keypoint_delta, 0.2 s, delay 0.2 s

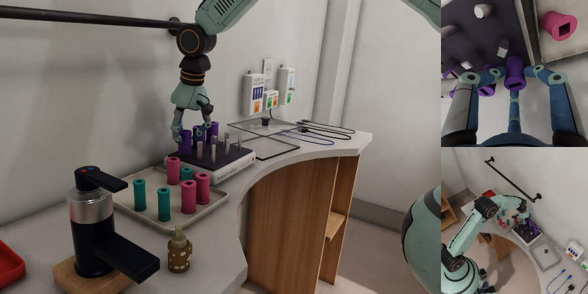R -85 250 800, -12 98 18, -99 -11 -7, 37, tips 0 -25 146, 23 14 146, -24 13 147. Base. Camera 350, 1 33 94, 100 -4 0

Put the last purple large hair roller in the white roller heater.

R497470486514503493488499495t500493500i506503500m495503500 B500500500
